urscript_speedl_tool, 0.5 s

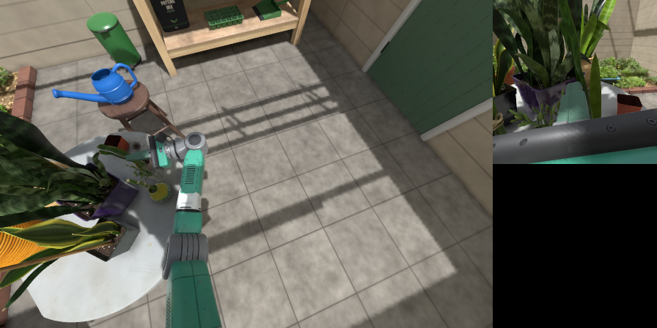R -393 512 222, -97 -7 -25, -23 -21 95, 0. Camera 1222, 0 93 36, 100 0 0

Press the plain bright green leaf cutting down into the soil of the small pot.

speedl(in_tool([0.007, 0.001, -0.002, 0.00, 0.00, 0.00]), a=5)
rq_move(255)
